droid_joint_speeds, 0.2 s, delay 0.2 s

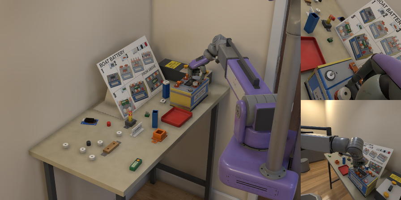R joints 58 89 151 37 -84 -84, 484 -477 139, 1 -1 -100, 91 41 0, 12, tips 15 26 122, 15 70 123, 6 37 87, -9 31 78, -18 32 71. Torso joints 697. Base. Camera -219 1504 1245, 37 -78 -50, -90 -44 0

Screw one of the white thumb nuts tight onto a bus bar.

[-0.18, -0.01, 0.164, -0.45, -0.89, -1.44, 0.95, 0.000, 0.010, 0.000, 0.000, -0.012, -0.005, 0.000, 0.000, 0.000, 0.000, 0.000, 0.000, 0.000, 0.000, 0.000, 0.000, 0.000, 0.000, 0.00]
